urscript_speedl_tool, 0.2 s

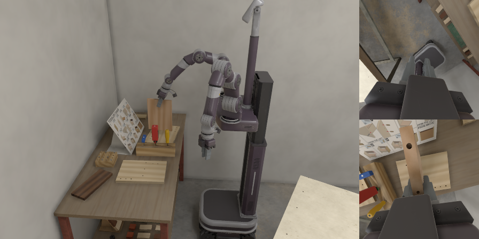R -155 871 1964, -34 94 8, 21 0 98, 22. L 146 897 1315, -1 100 0, -51 0 86, 22. Base. Camera 1908, 0 45 89, 100 0 0

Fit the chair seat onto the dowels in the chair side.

speedl(in_tool([0.000, -0.001, 0.005, 0.00, -0.01, 0.00]), a=5) # right
rq_move(255) # right
speedl(in_tool([0.000, 0.000, 0.000, 0.00, 0.00, 0.00]), a=5) # left
rq_move(195) # left
set_base([0.000, 0.000, 0.00])
